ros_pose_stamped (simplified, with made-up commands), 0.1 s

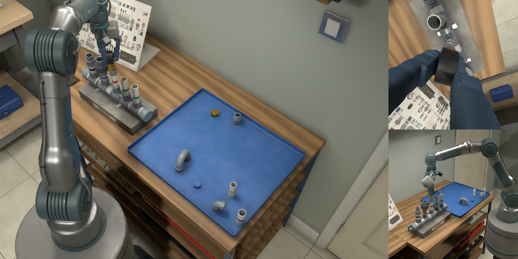R 493 342 273, 1 0 -100, -74 67 -1, 21. Base. Camera -138 -607 1209, 48 40 -78, 65 -76 1
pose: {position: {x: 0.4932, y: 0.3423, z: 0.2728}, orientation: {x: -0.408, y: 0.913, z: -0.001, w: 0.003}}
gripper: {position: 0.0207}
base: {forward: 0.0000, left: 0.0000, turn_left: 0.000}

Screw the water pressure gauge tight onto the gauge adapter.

pose: {position: {x: 0.4941, y: 0.3432, z: 0.2666}, orientation: {x: -0.335, y: 0.942, z: 0.001, w: -0.003}}
gripper: {position: 0.0117}
